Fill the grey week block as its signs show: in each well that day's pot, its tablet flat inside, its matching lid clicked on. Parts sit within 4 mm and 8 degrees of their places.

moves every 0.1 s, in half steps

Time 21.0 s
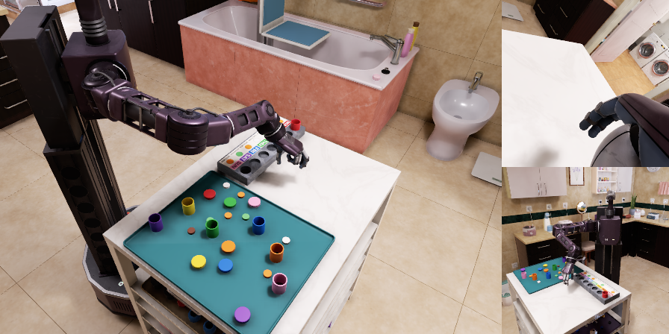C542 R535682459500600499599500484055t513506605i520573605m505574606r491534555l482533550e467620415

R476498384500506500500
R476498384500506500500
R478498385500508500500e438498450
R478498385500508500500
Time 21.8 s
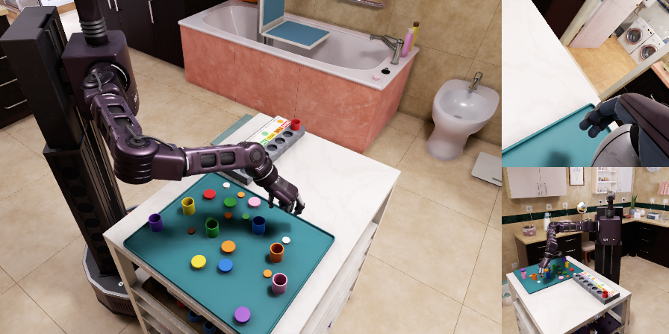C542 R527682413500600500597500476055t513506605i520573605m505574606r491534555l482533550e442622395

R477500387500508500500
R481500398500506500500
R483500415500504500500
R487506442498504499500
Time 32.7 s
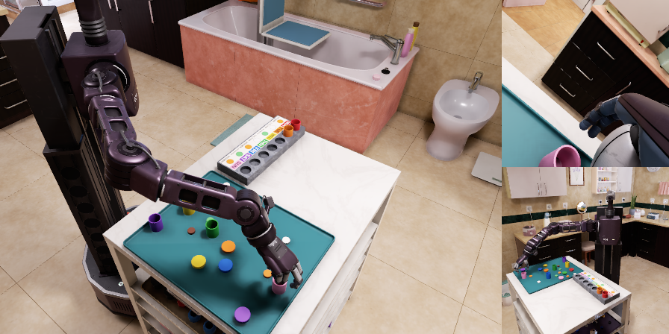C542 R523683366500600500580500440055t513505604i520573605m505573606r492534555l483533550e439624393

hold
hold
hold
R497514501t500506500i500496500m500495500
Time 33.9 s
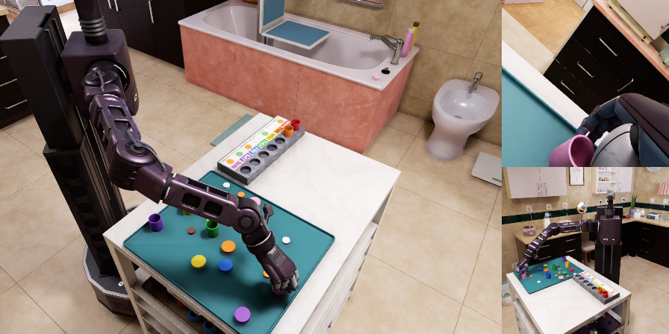C542 R523691366500600500579500439031t513516604i520561605m505560606r492534555l483533550e441625394

Rt499499500i500494500m500499500
Ri500494500m500500499
R498496504t500503500i500499500m500497499
R498484504t501511498i500498499m500494498r500500499l500500499
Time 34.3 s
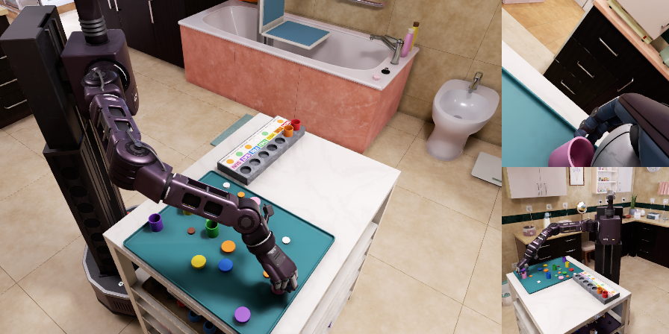C542 R523690366500600500579500439030t512515605i520558606m505558605r492534555l483533550e441625395

R498466504500498500500t501512498r500500497l500500498
R499444511500496500500t501512498i499496499
R498430526500492500500i499495499m500494498l501500498
R499430554500488500500m500493498r500500498l501500498
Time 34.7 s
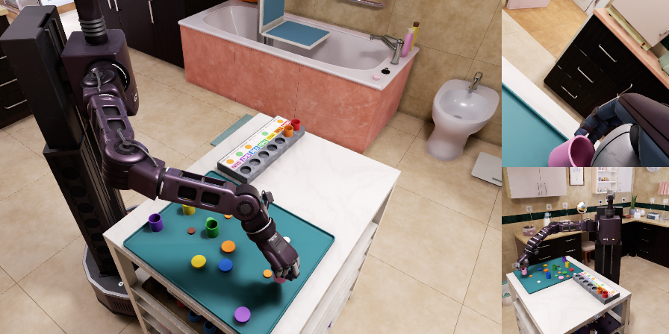C542 R523680369500600500581500442028t513517604i520558605m505558605r492533552l483533547e438623393

R498442578500488500500t501512498r500500498
R499462598500488500500t501513498i499494499r500500498l500500498
R499478607500488500500t501515497i499494498m500492497r500500498l500500498
R500490610500486500500t501516497i499493498r500500498
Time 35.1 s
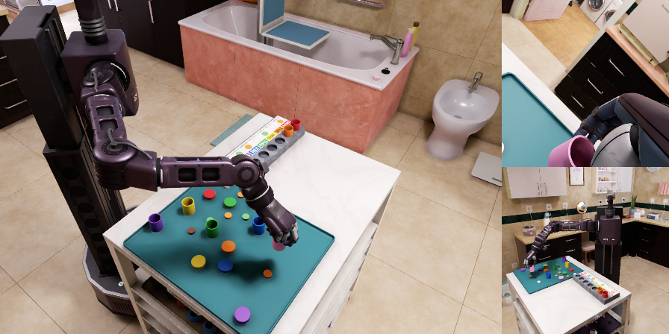C542 R523673387500600499586499449028t513517604i520558605m505558605r492533550l483533545e435622391

R500496610502486501500l500501498
R500500610502486501500r499501499
R498500609502486501500r499501499
R499500607500488500500
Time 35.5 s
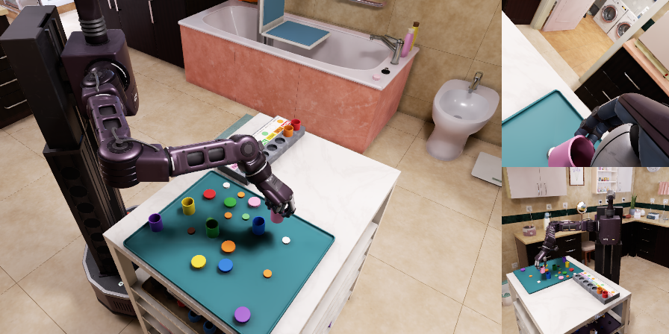C542 R522673408500600500590500457028t513517605i520557605m505558605r492534548l482534544e437621393

R499500603500488500500
R499500585500490500500
R498498564502492501500
R499498538
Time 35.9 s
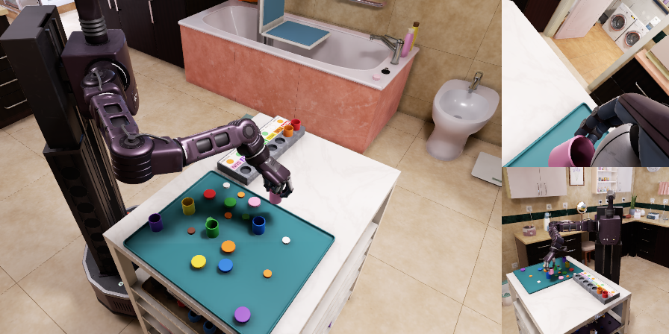C542 R522673424500600500593500463028t513517605i520557605m505558605r492534548l482534543e443621395

hold
hold
hold
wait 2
B499503500
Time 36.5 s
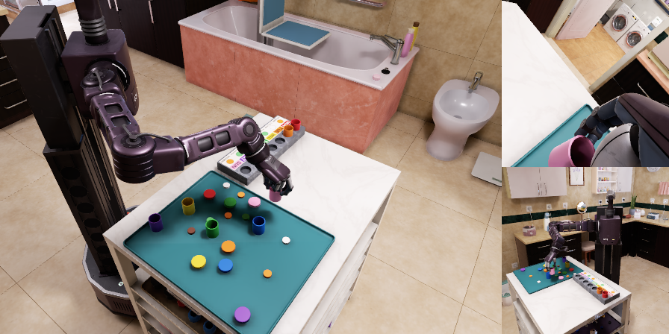C542 R522673424500600500593500463028t513517605i520557605m505558605r492534548l482534543e443621396

B496513500
B492528499
B489541498
B486551498
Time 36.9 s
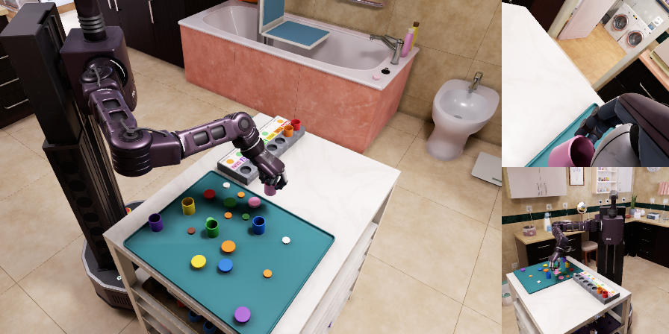C542 R517673433500600501593500463028t513517605i520557605m505558605r492534548l482534543e439621405

B484557498
B484558498
B485555498
B486548498
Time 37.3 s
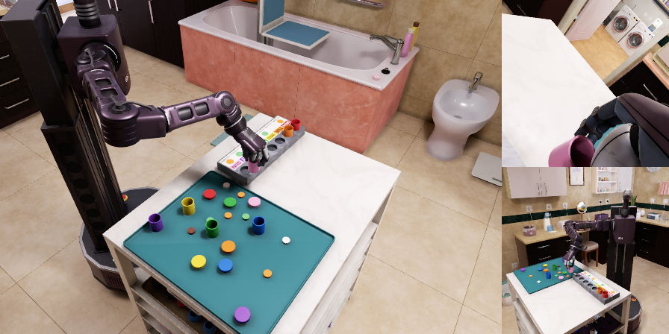C542 R506673456500600500593500462028t513517605i520557605m505558605r492534548l482534543e427621427

B489538499
B493524499
B497510500
hold
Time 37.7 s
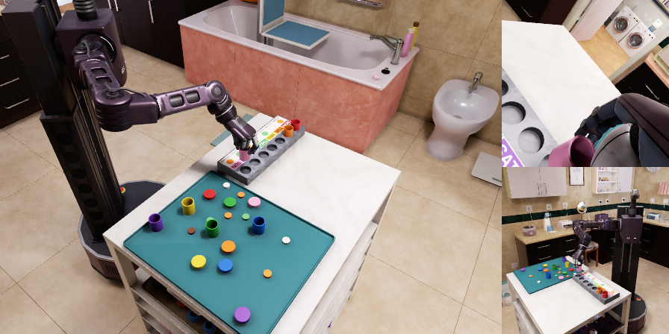C542 R500672466500600500592500462028t513517605i520557605m505558605r492534548l482534543e421621438

hold
hold
hold
hold
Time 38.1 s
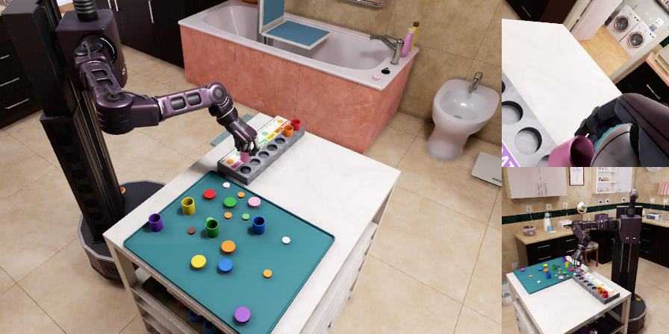C542 R501673465500600500592500462028t513517605i520557605m505558605r492534548l482534543e422621437

hold
hold
R501520494498500504500
R503540490495500504500
